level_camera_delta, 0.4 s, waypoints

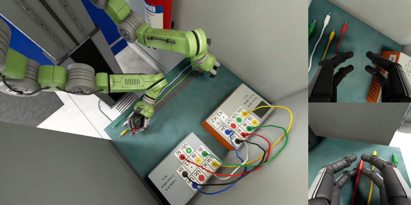R -136 719 92, -46 47 -76, -86 0 52, 8, tips 18 -13 145, 18 11 144, -18 11 145, -18 -11 145. L 219 634 351, 46 89 7, 81 -38 -44, 27, tips 19 22 146, 18 -21 147, -18 -21 147, -18 21 147. Base. Camera 746, -6 95 30, 100 6 0

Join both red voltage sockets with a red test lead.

R500503500500500500492t500531480i500458469m500457467r500543467 L500500500500500500501t500499500i500501500m500500500r500500500
